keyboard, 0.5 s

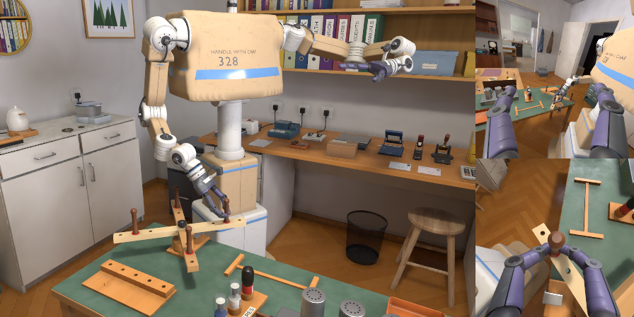R -33 547 1034, 60 77 -23, -35 -1 -94, 8, tips 0 -12 145, 0 12 146. L 416 110 1235, -84 7 -54, -54 -22 81, 126, tips 0 75 146, 0 -74 147. Base. Camera 666, 0 33 95, 100 -1 0

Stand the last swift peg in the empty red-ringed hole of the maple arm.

R> z24 thumb 0 -21 3 index 0 24 6
